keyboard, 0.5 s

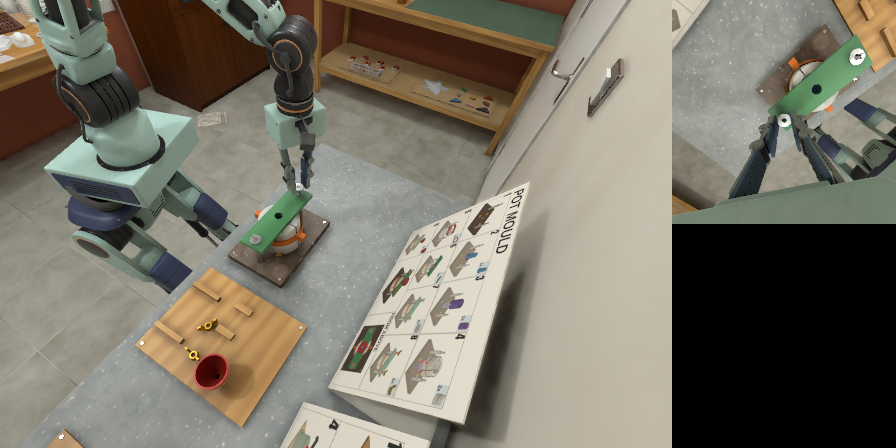R -55 489 494, -1 100 -1, -83 -1 -56, 22. Base. Camera 1482, 5 79 61, 100 -6 0

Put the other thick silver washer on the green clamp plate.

> f4 w2 x4
